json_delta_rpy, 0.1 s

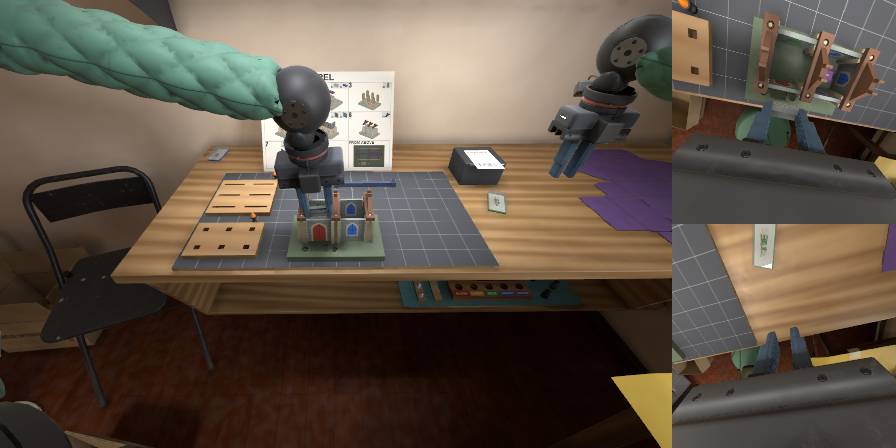R 728 -319 181, 0 0 -100, 22 -98 0, 19. L 555 148 136, 13 -4 -99, 24 -97 7, 33. Camera 143 18 463, 74 17 -65, 22 -98 0

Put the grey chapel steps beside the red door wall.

{"right": {"position": {"x": 0.0, "y": -0.1, "z": 0.0}}, "left": {"position": {"x": 0.2, "y": 0.1, "z": -20.6}, "grip": 0.00}}
